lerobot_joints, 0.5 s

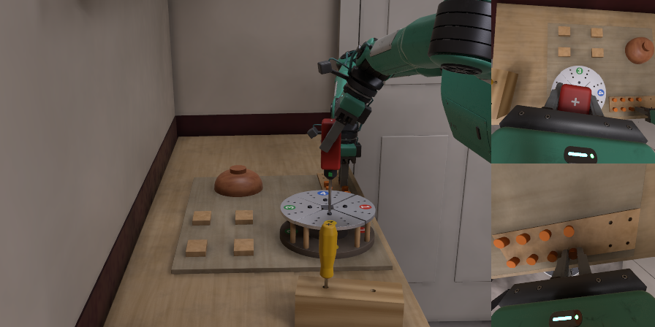R joints 66 60 -92 134 -115 82 -100, 378 -236 37, 1 0 -100, -6 -100 -1, 17. L joints 116 38 -109 132 74 -70 84, 496 100 260, 48 -11 -87, -23 -97 -1, 42. Torso joints 692. Base. Camera 743 1322 635, -5 -95 -32, -100 6 -2
{"right_j1.pos": 65.8, "right_j2.pos": 60.1, "right_j3.pos": -91.7, "right_j4.pos": 134.4, "right_j5.pos": -115.3, "right_j6.pos": 82.1, "right_j7.pos": -100.3, "right_grip.pos": 15, "left_j1.pos": 116.3, "left_j2.pos": 38.0, "left_j3.pos": -108.6, "left_j4.pos": 131.9, "left_j5.pos": 74.0, "left_j6.pos": -70.5, "left_j7.pos": 84.4, "left_grip.pos": 38, "t1.pos": 691.8, "forward.pos": 0.0, "left.pos": 0.0, "turn_left.pos": 0.0}

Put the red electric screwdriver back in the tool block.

{"right_j1.pos": 65.9, "right_j2.pos": 60.2, "right_j3.pos": -91.7, "right_j4.pos": 134.6, "right_j5.pos": -115.3, "right_j6.pos": 82.1, "right_j7.pos": -100.2, "right_grip.pos": 0, "left_j1.pos": 117.9, "left_j2.pos": 37.1, "left_j3.pos": -108.5, "left_j4.pos": 131.7, "left_j5.pos": 75.8, "left_j6.pos": -71.9, "left_j7.pos": 87.3, "left_grip.pos": 29, "t1.pos": 691.5, "forward.pos": 0.0, "left.pos": 0.1, "turn_left.pos": 0.0}
